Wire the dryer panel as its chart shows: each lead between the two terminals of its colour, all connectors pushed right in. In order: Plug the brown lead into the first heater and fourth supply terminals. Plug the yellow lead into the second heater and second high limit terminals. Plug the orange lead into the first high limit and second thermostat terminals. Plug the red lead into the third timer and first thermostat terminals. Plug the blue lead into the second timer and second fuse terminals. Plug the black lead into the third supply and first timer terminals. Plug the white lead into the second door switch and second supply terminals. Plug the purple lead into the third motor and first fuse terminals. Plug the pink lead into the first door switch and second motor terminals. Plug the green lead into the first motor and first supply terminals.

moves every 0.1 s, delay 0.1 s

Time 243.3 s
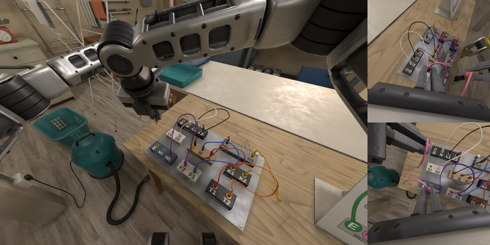C545 R474567322504593536599500489011e543500300 L482568348563574476464500407011e411534300 E500545

R500552501521500498500 L500552500
R500555501518500498500 L500554500e503521498
R500552501513500499500e477535505 L500551501
R500544500508500500500e490545509 L500544501
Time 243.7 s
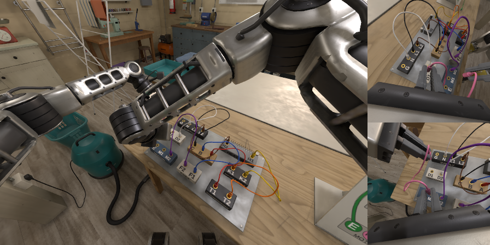C545 R475589323507580560599500489011e533506300 L482589348563574475463500407011e412544299 E500545

R500537500506500500500e497546508 L500538500
R500528500504500499500e500539505 L500528500
R500520499503500499500e502530503 L500520500
R500510500e501516501 L500510500
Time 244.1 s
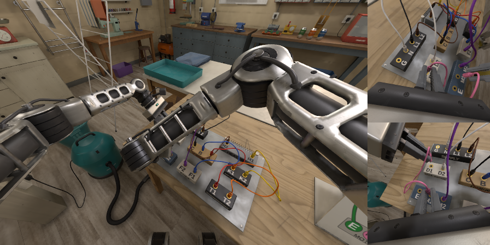C545 R474604323508575566599500489011e530524303 L482604348563574476464500407011e415551298 E500545

Re502506501
L500500500
R501500500
hold
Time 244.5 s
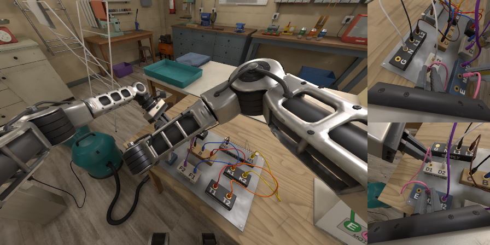C545 R474606323508574567599500488011e530530303 L482606348563574476464500407011e416552298 E500545

hold
R500504500 L500504499
R501509499e501511500 L500509499
R501511499e505516501 L500512499
